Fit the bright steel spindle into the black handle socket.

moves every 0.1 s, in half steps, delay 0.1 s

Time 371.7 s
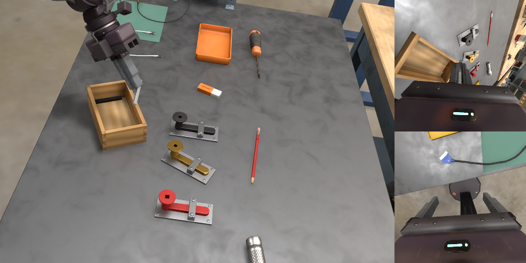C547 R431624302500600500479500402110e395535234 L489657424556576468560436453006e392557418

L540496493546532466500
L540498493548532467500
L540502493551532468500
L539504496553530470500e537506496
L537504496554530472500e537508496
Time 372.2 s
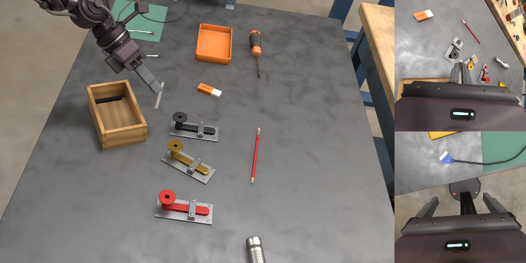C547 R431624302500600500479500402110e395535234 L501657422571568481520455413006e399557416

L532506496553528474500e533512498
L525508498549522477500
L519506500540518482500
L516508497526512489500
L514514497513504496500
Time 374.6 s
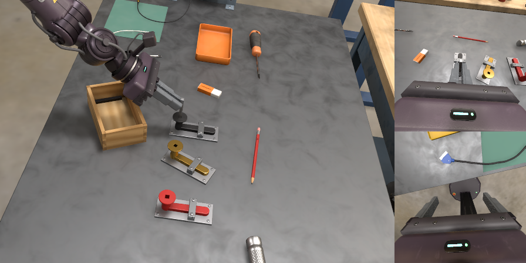C547 R431624302500600500479500402110e395535234 L511666422581558494493500400006e408565418

hold
hold
L497504499
L497512499
L497516499
L497514499
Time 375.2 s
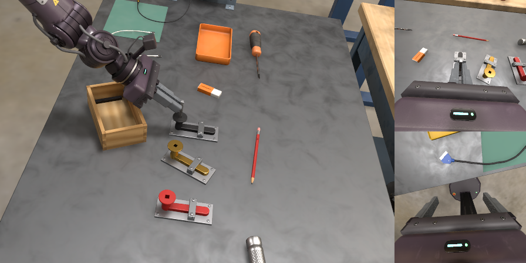C547 R431624302500600500479500402110e395535234 L511668422581558494493500400006e409567419

L497510499
L497506499
L497504499
hold
hold
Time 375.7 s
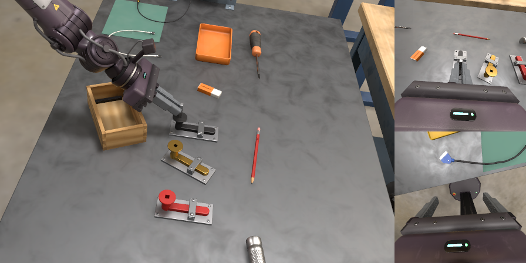C547 R431624302500600500479500402110e395535234 L511670422582557494493500400006e409569420

hold
L497502499500502500514
hold
L497500499501500502500
hold
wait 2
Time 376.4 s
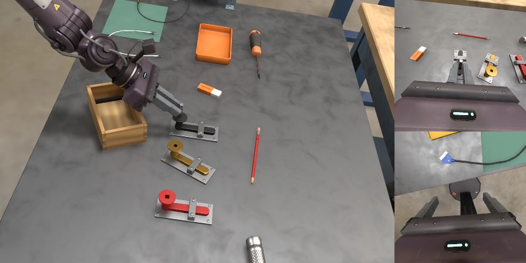C547 R431624302500600500479500402110e395535234 L511670422581558494492500400020e409569420

L493496498500500500540
L483486499500500500540
L471474501500500500540
L460456501499500498532
L454442501
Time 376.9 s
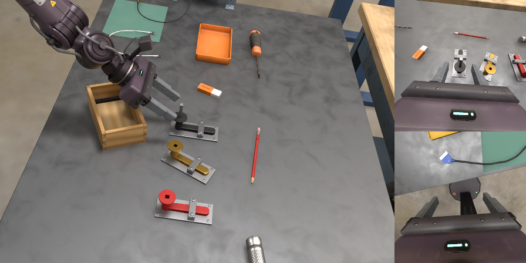C547 R431624302500600500479500402110e395535233 L507666422581558494492500400070e406562417

L456434500e477438463
L462432500e477442461
L473444501e474458473
L482460502e473478490
L492478501e481492500
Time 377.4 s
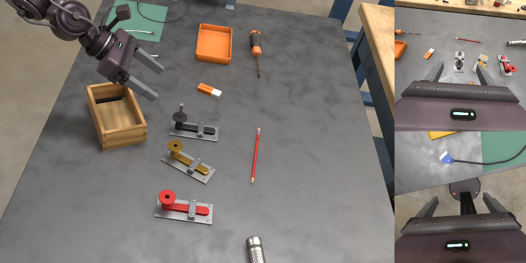C547 R431624302500600500479500402110e395535234 L497650423582558494493500400080e398549409

hold
L497498499
hold
hold
hold
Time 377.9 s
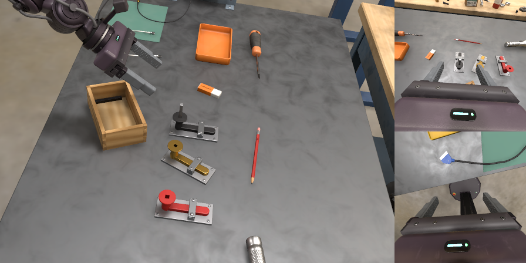C547 R431624302500600500479500402110e395535234 L497649423582558494492500400080e397548409

hold
hold
hold
hold
hold
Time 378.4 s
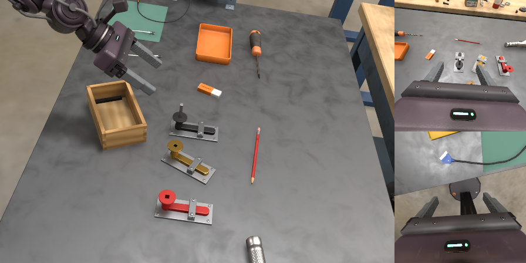C547 R431624302500600500479500402110e395535234 L497649423582558494492500400080e397548409

hold
hold
hold
